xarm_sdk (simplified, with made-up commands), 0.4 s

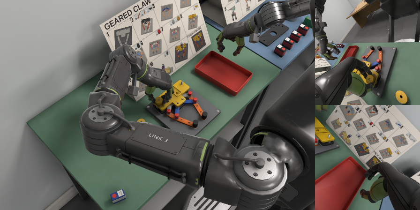R 420 -283 77, -1 0 -100, 96 26 0, 36, tips 15 21 124, 23 72 126, 7 72 125, -10 40 66, -21 39 60. L 447 56 66, 0 0 -100, 61 79 0, 19, tips 15 -27 124, 24 -61 125, 6 -59 124, -10 -43 56, -22 -42 51. Base. Camera 16 492 915, 40 -40 -82, -70 -71 0
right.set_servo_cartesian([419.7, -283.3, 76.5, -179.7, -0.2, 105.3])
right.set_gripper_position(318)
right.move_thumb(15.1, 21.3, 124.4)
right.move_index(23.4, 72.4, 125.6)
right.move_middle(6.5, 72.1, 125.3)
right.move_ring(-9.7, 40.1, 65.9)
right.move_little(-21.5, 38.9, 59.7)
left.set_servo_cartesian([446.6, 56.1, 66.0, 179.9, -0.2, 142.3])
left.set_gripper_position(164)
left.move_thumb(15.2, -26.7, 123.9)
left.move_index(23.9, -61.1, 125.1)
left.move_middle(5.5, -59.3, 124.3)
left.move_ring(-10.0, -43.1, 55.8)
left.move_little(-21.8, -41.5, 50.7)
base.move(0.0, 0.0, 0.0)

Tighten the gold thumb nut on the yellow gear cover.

right.set_servo_cartesian([419.9, -283.8, 76.4, -179.8, -0.1, 105.3])
right.set_gripper_position(319)
right.move_thumb(15.2, 21.2, 124.4)
right.move_ring(-9.7, 40.0, 65.6)
right.move_little(-21.3, 38.9, 59.7)
left.set_servo_cartesian([444.2, 57.3, 65.1, 180.1, -0.8, 96.9])
left.set_gripper_position(31)
left.move_thumb(17.0, -46.1, 118.2)
left.move_index(21.9, -50.7, 121.6)
left.move_middle(6.4, -55.0, 122.8)
left.move_ring(-10.4, -42.7, 55.8)
left.move_little(-21.3, -41.3, 50.9)
base.move(-0.1, -0.2, 0.0)
